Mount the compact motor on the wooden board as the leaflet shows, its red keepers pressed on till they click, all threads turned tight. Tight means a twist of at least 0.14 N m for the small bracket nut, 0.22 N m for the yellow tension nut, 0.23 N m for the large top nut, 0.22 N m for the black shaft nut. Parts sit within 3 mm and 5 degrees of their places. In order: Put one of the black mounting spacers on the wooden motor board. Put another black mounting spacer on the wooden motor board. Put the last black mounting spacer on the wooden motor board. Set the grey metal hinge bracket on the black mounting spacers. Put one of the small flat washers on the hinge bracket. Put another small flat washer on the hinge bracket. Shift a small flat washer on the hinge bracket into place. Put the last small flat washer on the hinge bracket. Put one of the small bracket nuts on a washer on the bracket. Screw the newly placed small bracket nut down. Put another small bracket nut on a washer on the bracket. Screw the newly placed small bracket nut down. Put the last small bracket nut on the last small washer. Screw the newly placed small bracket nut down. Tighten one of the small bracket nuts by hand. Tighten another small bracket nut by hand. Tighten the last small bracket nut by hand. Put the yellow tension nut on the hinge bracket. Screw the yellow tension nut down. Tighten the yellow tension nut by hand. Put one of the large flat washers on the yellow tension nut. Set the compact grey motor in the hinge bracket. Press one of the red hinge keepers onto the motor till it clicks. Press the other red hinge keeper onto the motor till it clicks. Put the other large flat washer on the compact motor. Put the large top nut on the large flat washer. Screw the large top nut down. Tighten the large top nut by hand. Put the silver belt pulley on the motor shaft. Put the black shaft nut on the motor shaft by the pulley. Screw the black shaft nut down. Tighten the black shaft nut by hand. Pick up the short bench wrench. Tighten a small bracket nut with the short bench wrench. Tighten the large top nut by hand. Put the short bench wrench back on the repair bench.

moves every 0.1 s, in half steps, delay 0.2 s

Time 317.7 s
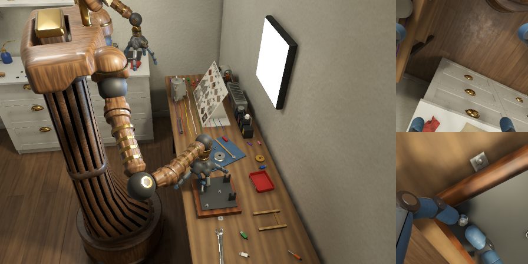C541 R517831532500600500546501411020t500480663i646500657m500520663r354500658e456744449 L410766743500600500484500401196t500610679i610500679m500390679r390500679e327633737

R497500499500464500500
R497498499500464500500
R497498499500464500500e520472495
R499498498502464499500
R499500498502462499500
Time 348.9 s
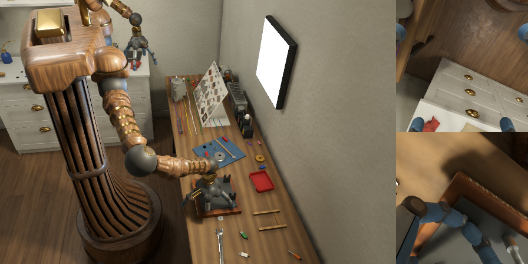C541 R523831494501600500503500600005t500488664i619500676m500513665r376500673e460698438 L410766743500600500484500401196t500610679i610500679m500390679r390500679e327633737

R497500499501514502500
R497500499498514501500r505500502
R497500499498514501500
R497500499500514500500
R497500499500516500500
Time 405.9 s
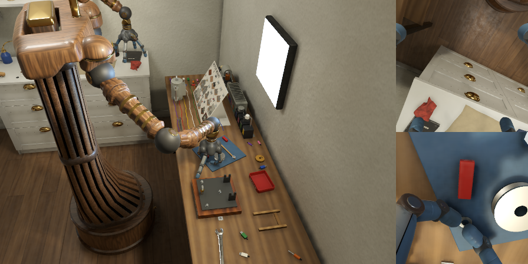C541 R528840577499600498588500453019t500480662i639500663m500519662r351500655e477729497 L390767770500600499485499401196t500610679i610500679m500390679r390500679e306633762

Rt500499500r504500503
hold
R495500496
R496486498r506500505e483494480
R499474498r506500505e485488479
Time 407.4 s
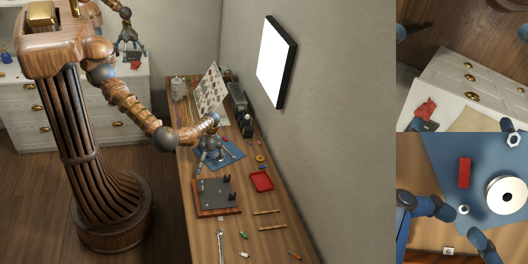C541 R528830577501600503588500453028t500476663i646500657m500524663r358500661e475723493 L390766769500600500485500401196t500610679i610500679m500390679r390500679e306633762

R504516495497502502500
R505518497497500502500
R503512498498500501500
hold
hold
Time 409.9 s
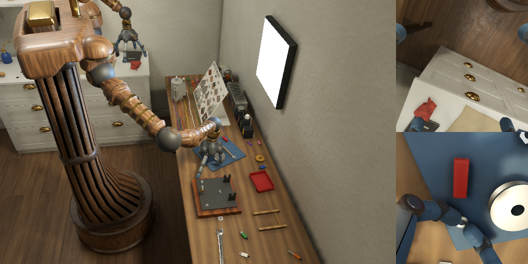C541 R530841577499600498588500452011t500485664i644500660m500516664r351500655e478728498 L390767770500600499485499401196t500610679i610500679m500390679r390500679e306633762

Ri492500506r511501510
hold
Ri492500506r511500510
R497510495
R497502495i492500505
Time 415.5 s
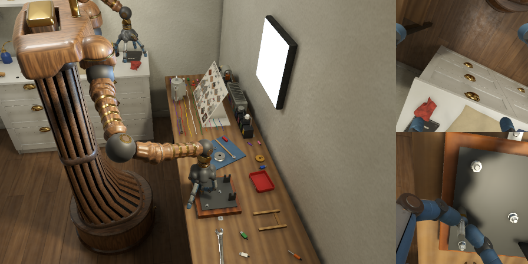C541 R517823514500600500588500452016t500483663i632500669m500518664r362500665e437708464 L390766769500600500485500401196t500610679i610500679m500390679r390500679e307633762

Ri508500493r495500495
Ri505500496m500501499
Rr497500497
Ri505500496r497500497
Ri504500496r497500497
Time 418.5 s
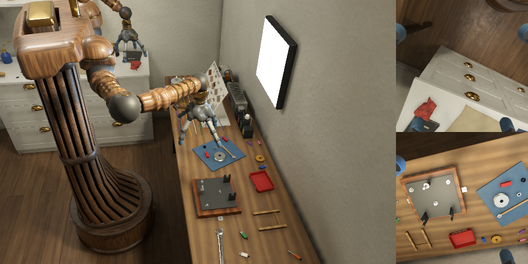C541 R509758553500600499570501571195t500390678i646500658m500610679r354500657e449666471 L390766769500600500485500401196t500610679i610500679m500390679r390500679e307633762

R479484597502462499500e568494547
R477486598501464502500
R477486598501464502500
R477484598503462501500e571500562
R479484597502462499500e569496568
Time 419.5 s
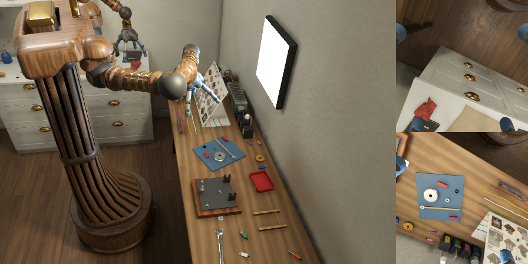C541 R499750607500600499506501600195t500390678i646500658m500610679r354500657e487664506 L390766769500600500485500401196t500610679i610500679m500390679r390500679e307633762

R478484595502464499500e551504591
R478486595503462501500e545504597
R478486595503462501500e539504596
R481484596502464499500e535504600
R480484594502464499500e530506599
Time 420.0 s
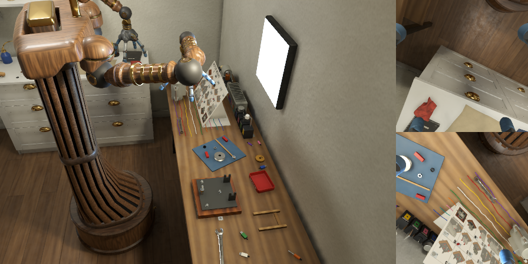C541 R494747632500600499473501596195t500390678i646500658m500610679r354500657e498664526 L390766770500600500485500401196t500610679i610500679m500390679r390500679e306633762

R478484595502464499500e524508602
R478486595500462500500e520508602
R480486594500462500500e515508601
R480486594503464501500e508508598
R480484594503464501500e504510598
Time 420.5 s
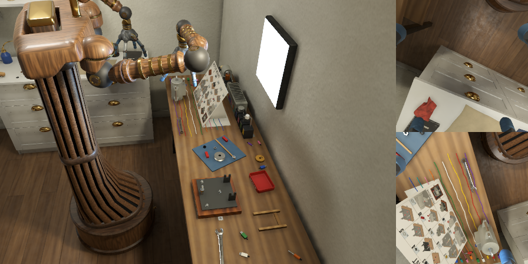C541 R488742662500600499438501579195t500390678i646500658m500610679r354500657e506665560 L390766770500600500485500401196t500610679i610500679m500390679r390500679e306633762

R480484594502464499500e498510602
R478484595503464498500e493508600
R478484595503462498500e487506599
R480484594502462499500e482504597
R480486594502464499500e477508598
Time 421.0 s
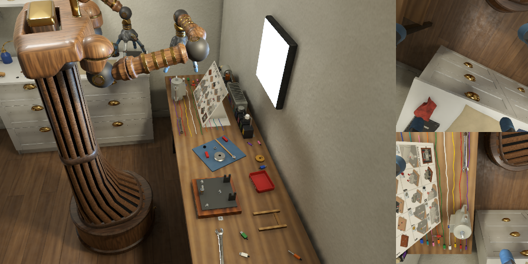C541 R482738689500600499414500552195t500390678i646500658m500610679r354500657e505667588 L390766770500600500485500401196t500610679i610500679m500390679r390500679e306633762

R480486594502464499500e473510598
R480484594503464498500e468508597
R480484594503464498500e462508596
R480484594502464499500e456510597
R480484594502464499500e450510596
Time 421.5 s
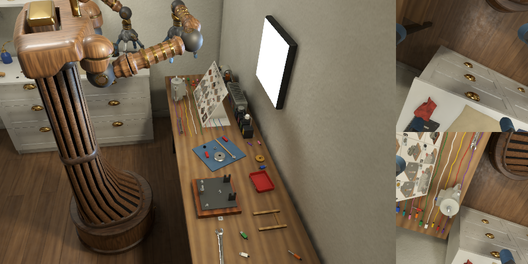C541 R477734717500600499402500519195t500390678i646500658m500610679r354500657e496668614 L390767770500600500485500401196t500610679i610500679m500390679r390500679e306633762

R481490584503464498500e452512583
R484496573503462498500e453512573
R488504561503464498500e457514564
R489516551503466498500e462520553
R491546543502464499500e467534546
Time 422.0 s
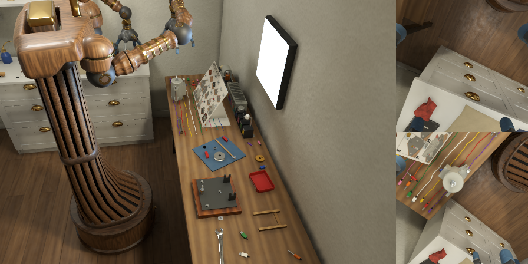C541 R472733740500600499401500483195t500390678i646500658m500610679r354500657e484671636 L390766770500600500485500401196t500610679i610500679m500390679r390500679e307632762

R494574536502464499500e473546540
R496590521502464499500e485552525
R499598505502464499500e498556508
R500600496504464500500e507558503
R500600493504464500500e505558501
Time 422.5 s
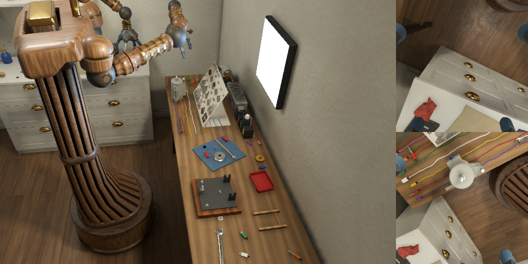C541 R471753748500600499414499450195t500390678i646500658m500610679r354500657e479683644 L390767770500600499485499401196t500610679i610500679m500390679r390500679e307632762

R499600494502462499500e497556507
R498598497500464500500e489558509
R499590498502468499500e489554509 Le499508503
R498578497502472499500e491542508
R499560494502478499500
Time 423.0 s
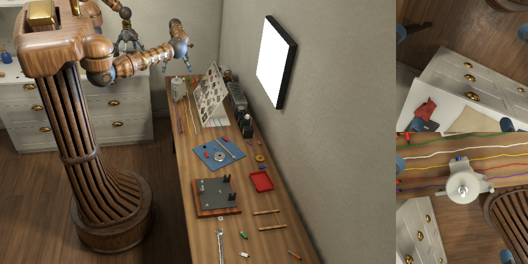C541 R471778748499600499434499425195t500390679i646500658m500610679r354500657e479695644 L390766770500600500484500401196t500610679i610500679m500390679r390500679e307632762

R501532497502486499500
R500516496
R496504498500498500500
R498498497
hold
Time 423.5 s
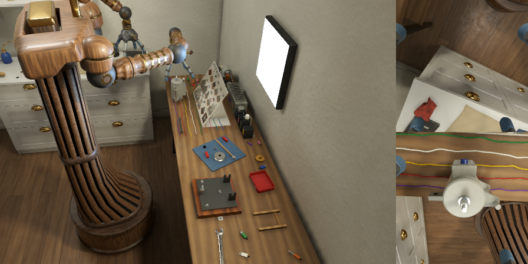C541 R471790748500600500446500416195t500390679i646500658m500610679r354500657e478703645 L390766770500600500485500401196t500610679i610500679m500390679r390500679e306633761

hold
Ri495500504r505500504
Ri484500512r517500513
Ri472500517r528500518
Ri470500516r530500516
Ri479500510r521500510
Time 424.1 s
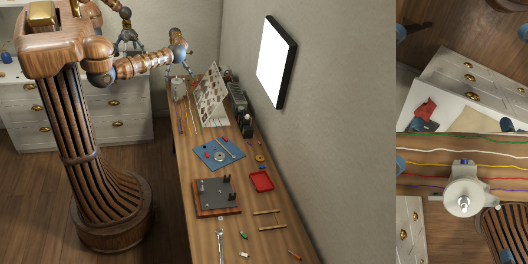C541 R471790748500600500446500416195t500390678i636500665m500610679r364500665e478703645 L390766770500600499485499401196t500610679i610500679m500390679r390500679e306633761

hold
hold
hold
R500510496t500503500i496500500m500497499r503500500
R501524495t500509500i491500500m500491499r509500500
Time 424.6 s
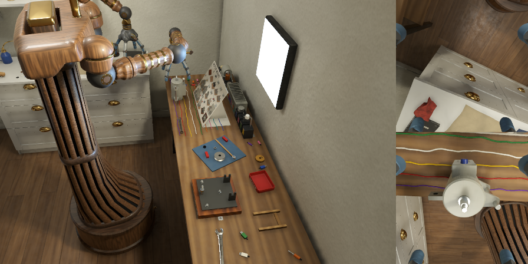C541 R471790748500600500446500416195t500390678i610500679m500610679r390500679e478703645 L390766770500600499485499401196t500610679i610500679m500390679r390500679e306633761

R503536493503502501500t500511500i488500500m500489500r512500500
R504540495t500510500i488500500m500488500r512500500
R501538495t500508500i488500500m500488500r511500500
R498532497t500506500i488500500m500488500r511500500e486518511
R500532496t500505500i488500500m500488500r512500500e487512510
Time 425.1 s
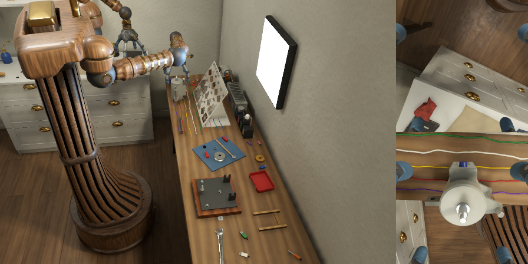C541 R472798748500600501445500416176t500402679i597500679m500598679r403500679e478707644 L390766770500600499485499401196t500610679i610500679m500390679r390500679e306633761

R499530498t500506500i488500500m500488500r512500500e486516511
R498526497t500508500i488500500m500488500r512500500
R500520496t500509500i488500500m500488500r512500500
R500514496t500509500i488500500m500488500r512500500
Rt500509500i489500500m500489500r512500500
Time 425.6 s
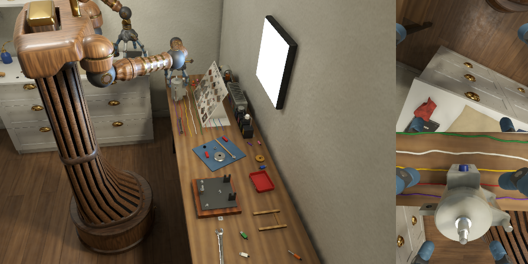C541 R472806748500600501445500416146t500413679i578500679m500579679r421500679e476711645 L390766770500600499485499401196t500610679i610500679m500390679r390500679e306633762

Rt500510500i495500500m500495500r505500500
Rt500503500i495500500m500495500r505500500
Rt500503500i495500500m500495500r505500500
Rt500505500i495500500m500495500r505500500
Rt500505500i495500500m500495500r505500500
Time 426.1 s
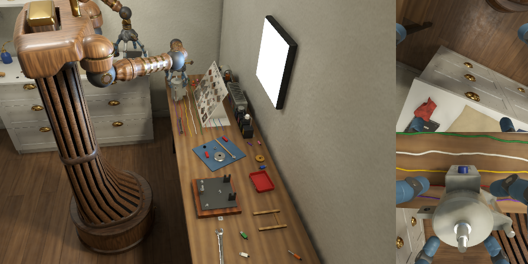C541 R472808747500600501445501416120t500426679i565500679m500566679r434500679e476713645 L390766770500600499484499401196t500610679i610500679m500390679r390500679e306633762

Rt500505500i495500500m500495500r505500500
Rt500505500i495500500m500495500r505500500
Rt500505500i495500500m500495500r505500500
Rt500505500i495500500m500495500r505500500
Rt500505500i495500500m500495500r505500500
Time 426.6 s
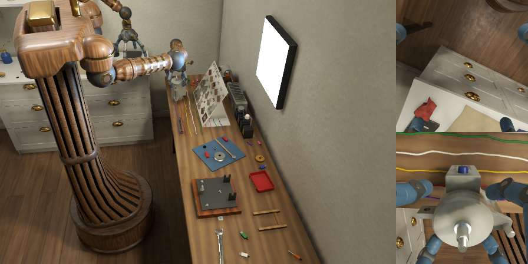C541 R472808747500600501445501416106t500433679i558500679m500558679r442500679e476713645 L390766770500600499485499401196t500610679i610500679m500390679r390500679e306633762

Rt500505500i495500500m500495500r505500500
Rt500505500i495500500m500495500r505500500
Rt500505500i499500500m500495500r505500500
Rt500505500m500499500r505500500
Rt500505500r501500500
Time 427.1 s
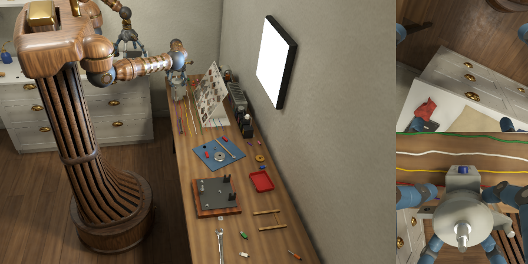C541 R472808747500600501445501416090t500441679i551500679m500551679r450500679e476713645 L390766770500600499485499401196t500610679i610500679m500390679r390500679e306633762

Rt500505500
Rt500505500
Rt500505500
Rt500505500
Rt500508498i488500497m500488497r512500497
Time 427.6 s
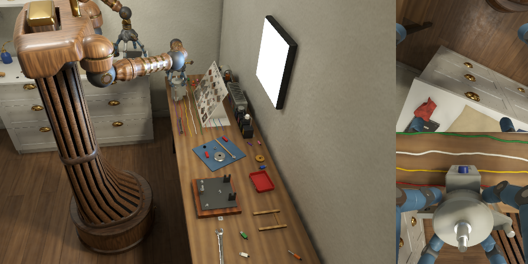C541 R472808747500600501445501416083t500449679i552500679m500551679r450500679e476713645 L390766770500600499485499401196t500610679i610500679m500390679r390500679e306633762

Rt500524490i464500485m500464485r536500484
Rt500538481i446500470m500445469r554500469
Rt500542477i441500464m500441463r558500463
hold
hold
Rm501442464
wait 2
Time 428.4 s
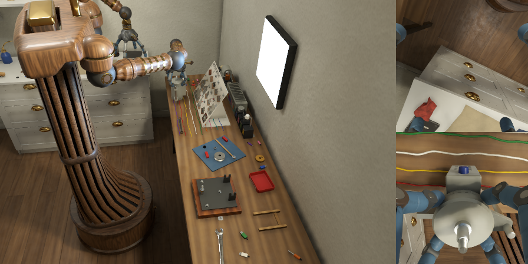C541 R472809748500600501445501416076t500453678i549500678m499548678r453500678e476713645 L390767770500600499485499401196t500610679i610500679m500390679r390500679e306633762

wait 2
R499486491
R499478491
R499470494
R499462498500502500500
R500456500502504499500
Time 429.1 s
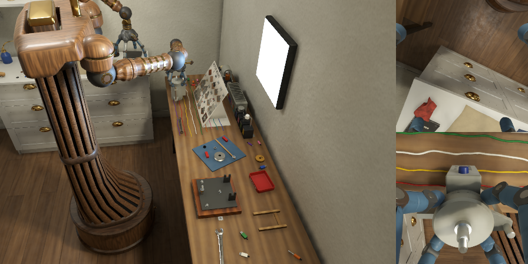C541 R472809747500600501445500416076t500453678i549500678m499549678r453500678e477713644 L390767770500600499484499401196t500610679i610500679m500390679r390500679e306632762

R498454497504508500500
R498434489505516501500
R500432484507522500500e525466480
R503448477510528501500e531474470
R503472466509532504500e535490458
